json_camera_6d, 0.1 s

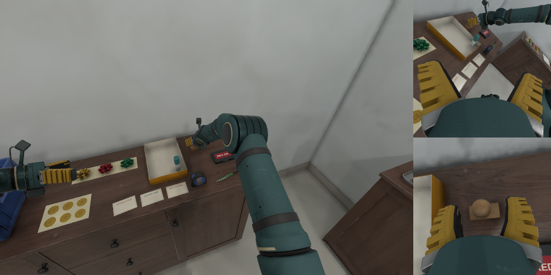R -54 17 988, -24 14 96, 94 -23 27, 63. L -407 96 570, 74 -9 67, 68 9 -73, 87. Camera 715, 0 -76 -65
{"right": {"position": [-0.054, 0.017, 0.988], "rotation": [-0.257, -0.963, 0.075, 0.935, -0.229, 0.271], "gripper": 0.063}, "left": {"position": [-0.407, 0.096, 0.570], "rotation": [-0.004, -0.992, -0.125, 0.677, 0.089, -0.730], "gripper": 0.087}}

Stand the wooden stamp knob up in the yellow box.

{"right": {"position": [-0.056, 0.018, 0.994], "rotation": [-0.258, -0.963, 0.075, 0.935, -0.229, 0.272], "gripper": 0.023}, "left": {"position": [-0.407, 0.096, 0.571], "rotation": [-0.004, -0.992, -0.125, 0.677, 0.089, -0.731], "gripper": 0.087}}
